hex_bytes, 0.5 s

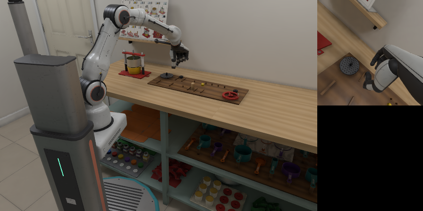R 105 543 1546, 0 100 2, 37 -2 93, 20, tips 24 38 155, 24 95 157, 9 62 105, -14 57 94, -30 56 84. Base. Camera 1495, -1 48 88, 100 3 0

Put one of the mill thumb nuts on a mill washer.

67F8CAABA8037F77CEDA1800800800800800800800800800800800800800800800800800800
